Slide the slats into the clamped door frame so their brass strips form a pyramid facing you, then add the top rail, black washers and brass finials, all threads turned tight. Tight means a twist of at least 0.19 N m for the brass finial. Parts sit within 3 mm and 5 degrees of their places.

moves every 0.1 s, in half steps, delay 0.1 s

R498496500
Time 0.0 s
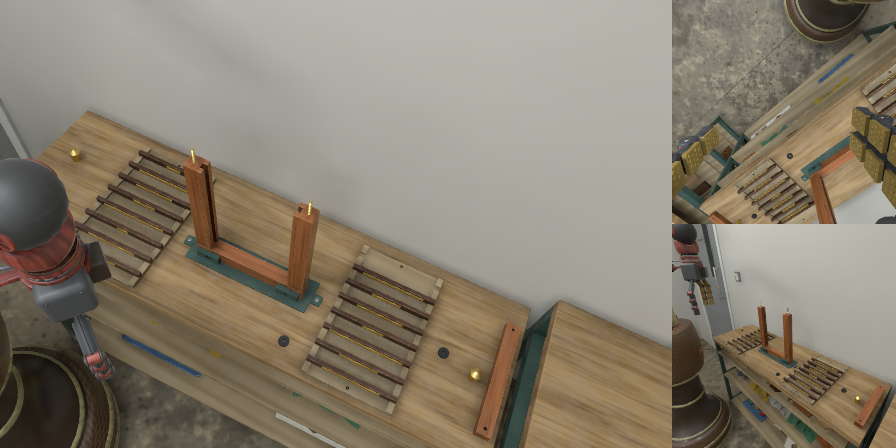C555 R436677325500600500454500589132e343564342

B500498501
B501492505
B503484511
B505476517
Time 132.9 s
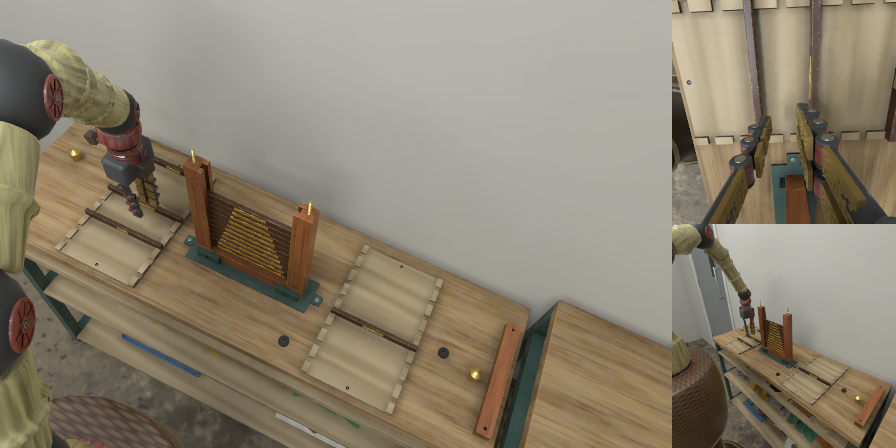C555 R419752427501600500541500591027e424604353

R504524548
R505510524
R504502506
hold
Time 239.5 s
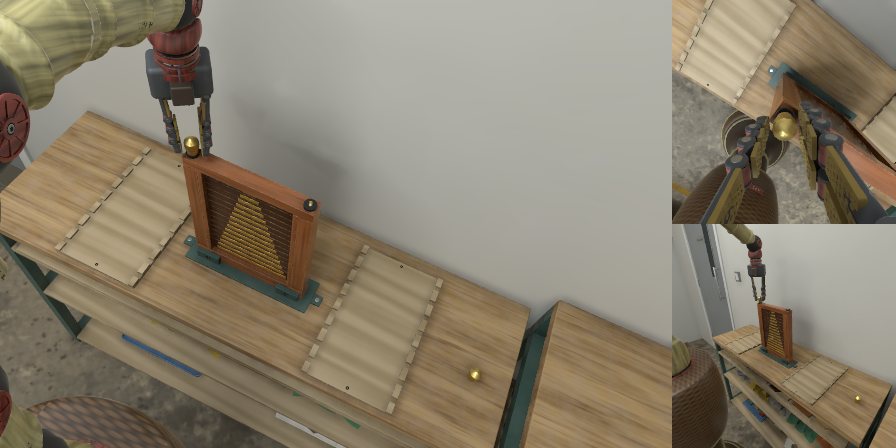C555 R453683413500600500598500519032e437572318

R502498496500420500500
R500498498500388500500
R500496498500382500500
R500496496500382502500
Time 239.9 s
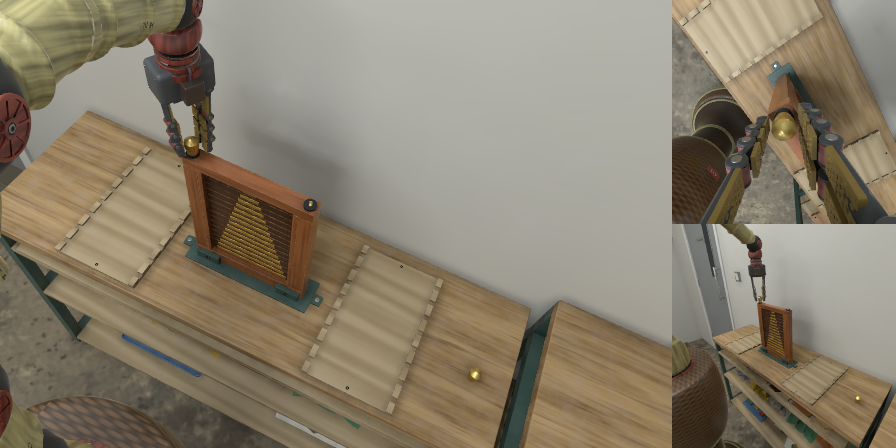C555 R453683413500600500575500567032e437572318

R502496496500380502500
R502496496500380500500
R502496498500382500500
R500496496500382500500
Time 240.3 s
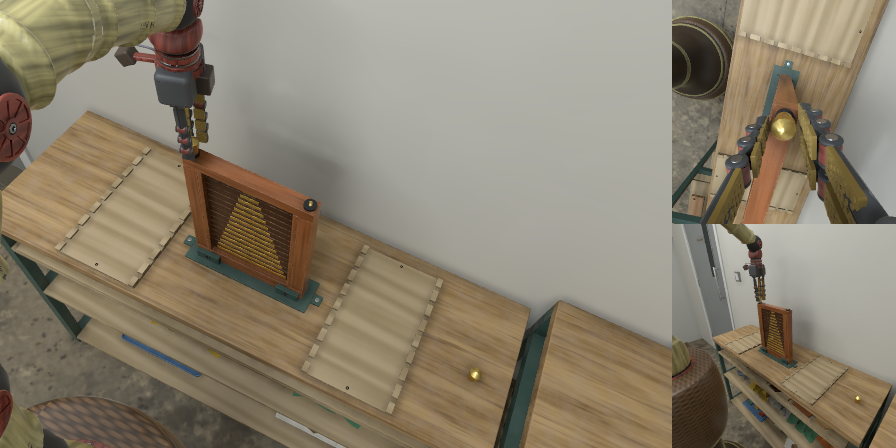C555 R453683413500600500500500600032e437572318

R502498496500382502500
R502498496500382500500
R502496498500382500500
R500496498500380500500
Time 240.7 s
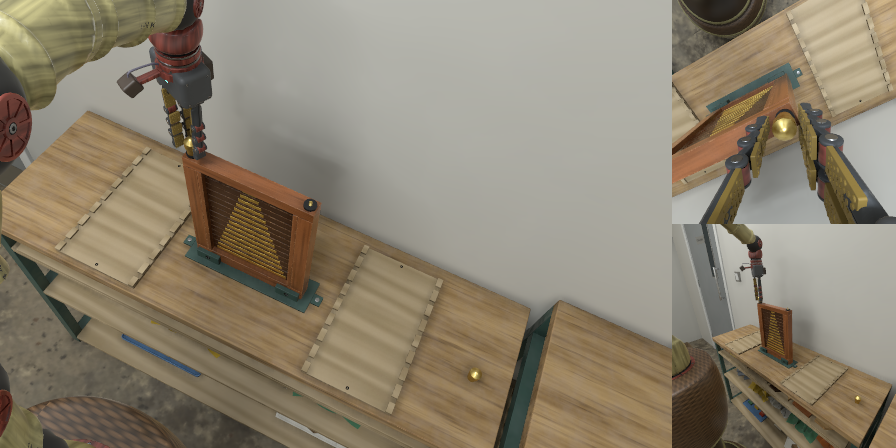C555 R453683413500600500427501568032e437572318

R500496496500380502500
R500498496500382502500
R502496496502382500500
R502496498502382500500
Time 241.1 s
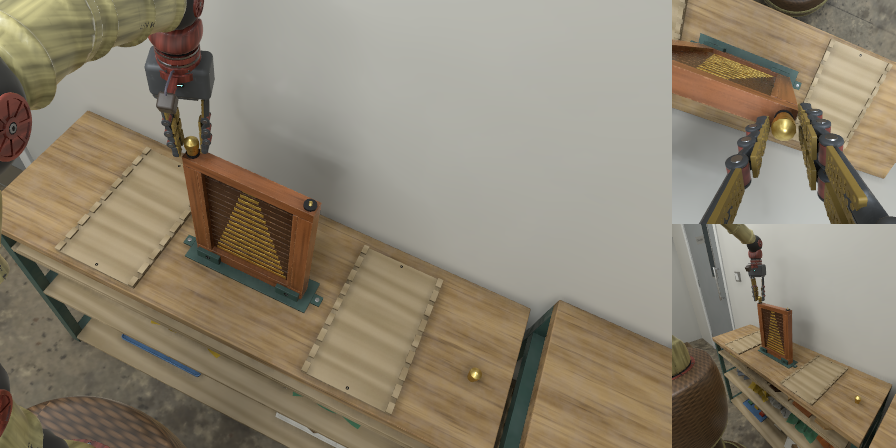C555 R453683413500600499400500491032e437572318

R500496496500382500500
R500498496500382500500
R500498498500380500500
R502496498500380500500
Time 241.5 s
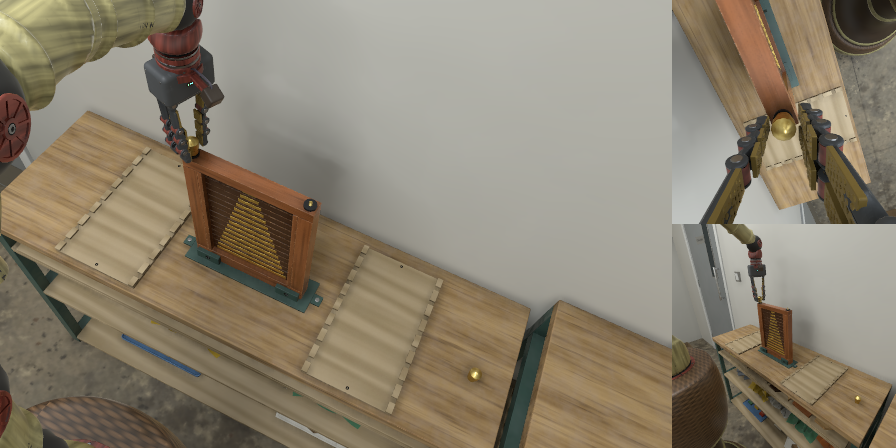C555 R453683413500600500448500414032e437572318

R502496496500382500482
R500496496500382500500
R500496496500390500500
R500496498500428500500
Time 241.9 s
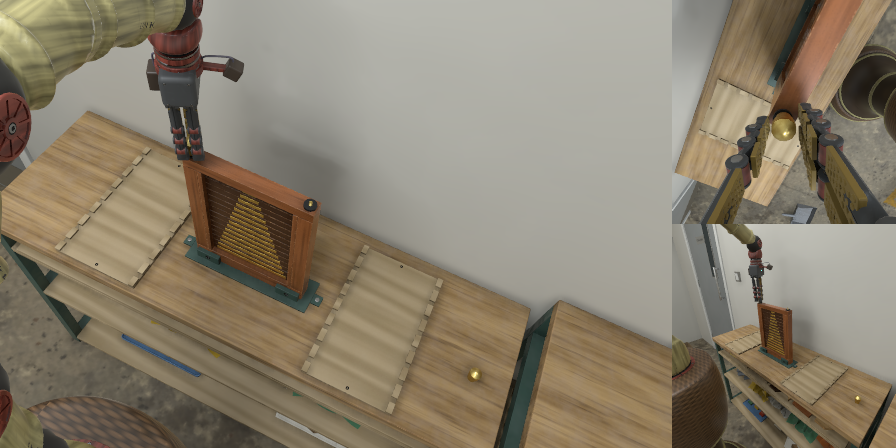C555 R453683413500600500518499402032e437572318

R502496498500470502500
hold
hold
hold
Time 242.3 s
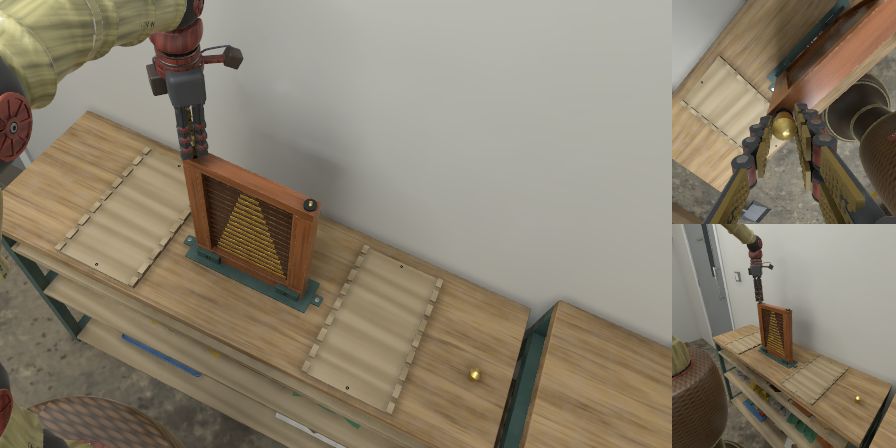C555 R453683413500600499539499408024e437572318

hold
R502496496502546500500
R502496496502592498500
R502496496500618498500
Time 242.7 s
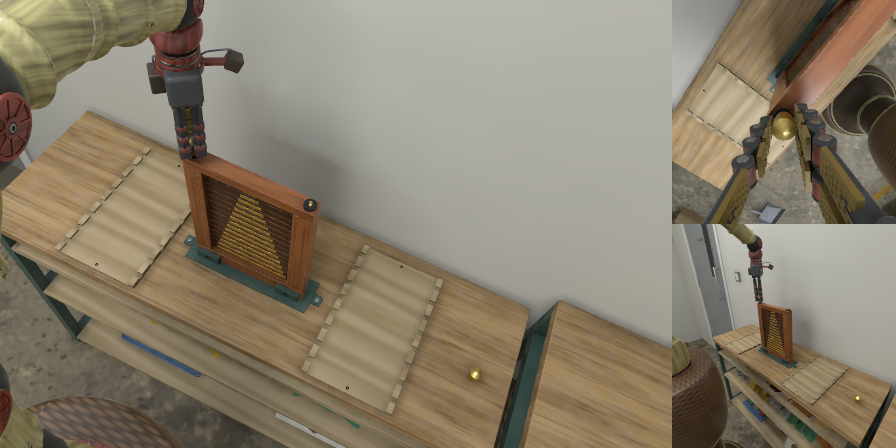C555 R453683413500600500510500401024e437572318

R502496496500618500500
R502496496500618500500
R502496496500618500500
R500496496500620500500
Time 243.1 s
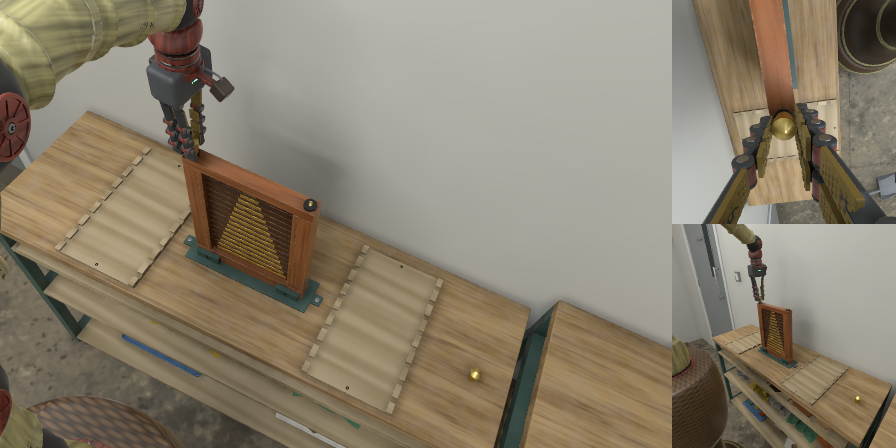C555 R453683413500600500442500419024e437572318

R500496496500620500500
R500496496500618500500
R500496496500618500500
R500496496500618500500
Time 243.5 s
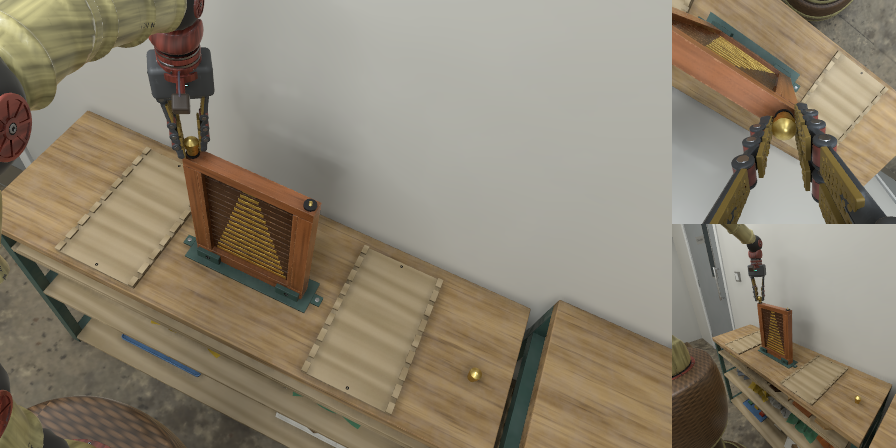C555 R453683413500600500400500499024e437572318

R500496496500620500500
R500496496500620500500
R500496496500614500500
R500496496498588500500
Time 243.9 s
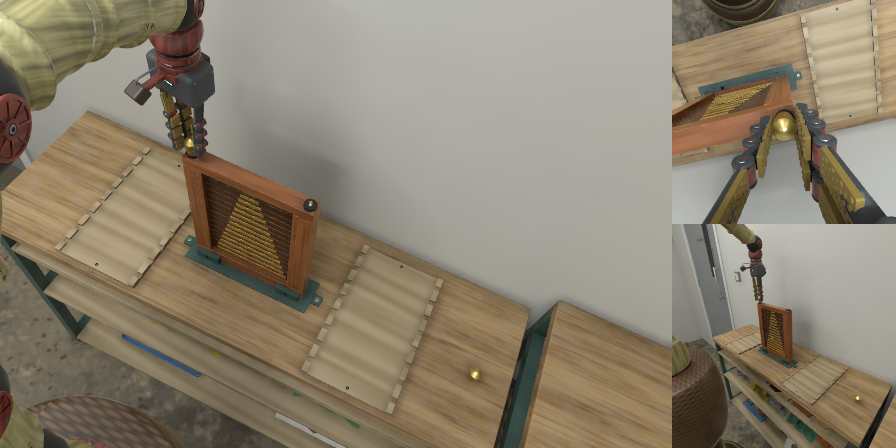C555 R453683413500600500425500566024e437572317

R500496496498560500500
R500496498500542500500
R500496498500538498500
R500496498500538500500
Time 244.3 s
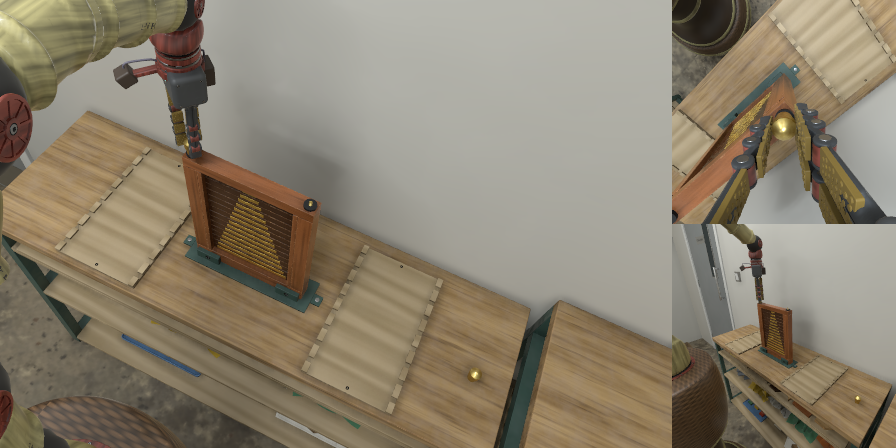C555 R453683413500600500462500593024e437572318

R500496498500544500500
R500496498500570500500
R500496498500598500500
R500496498500616500500
